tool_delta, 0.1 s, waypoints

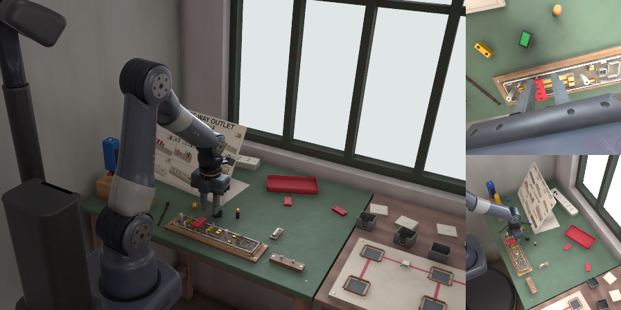R -49 805 1232, 0 100 0, 89 0 -45, 29. Base. Camera 882, 1 45 89, 100 -3 0

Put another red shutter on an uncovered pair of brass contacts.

R573545503500500489512
